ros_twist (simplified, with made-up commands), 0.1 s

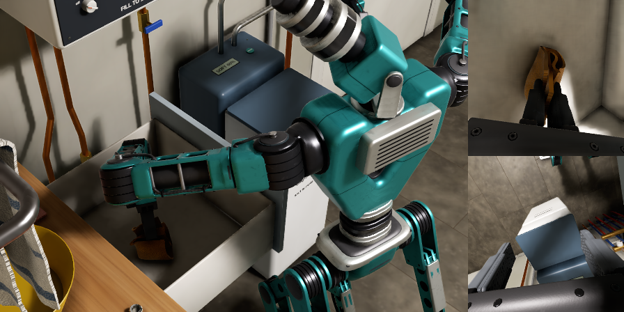R 380 -195 1018, 0 0 -100, 0 100 0, 94. L 339 379 702, -46 14 -88, -84 24 48, 11. Camera -669 788 2041, 59 -38 -71, -54 -84 0

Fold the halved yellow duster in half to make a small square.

right_twist: {linear: {x: 0.000, y: 0.000, z: 0.000}, angular: {x: 0.00, y: 0.00, z: 0.00}}
right_gripper: {position: 0.094}
left_twist: {linear: {x: 0.055, y: -0.014, z: -0.069}, angular: {x: 0.02, y: 0.04, z: 0.00}}
left_gripper: {position: 0.010}
